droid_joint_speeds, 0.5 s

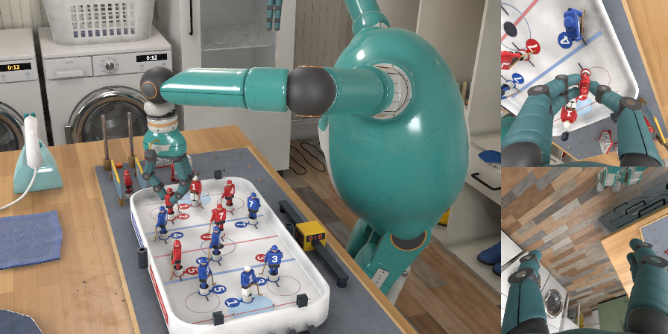R joints -22 123 71 108 -50 107 137, 310 -310 313, 1 0 -100, 0 100 0, 126, tips 0 -75 146, 12 74 147, -12 74 147. L joints 102 91 -92 90 -74 86 8, 457 451 109, -5 1 -100, 98 -18 -5, 9, tips 0 14 145, 12 -13 146, -12 -13 146. Torso joints 468. Base. Camera 152 1571 718, 11 -90 -43, -99 -13 1

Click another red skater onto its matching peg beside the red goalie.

[0.00, 0.01, 0.00, -0.01, 0.00, 0.00, 0.00, 0.00, 0.000, 0.000, 0.000, 0.000, 0.000, 0.000, 0.000, 0.000, 0.000, -0.03, -0.01, 0.00, 0.00, -0.01, -0.03, 0.00, 1.00, 0.000, 0.000, 0.000, 0.000, 0.000, 0.000, 0.000, 0.000, 0.000, -0.001, 0.000, 0.000, 0.000]
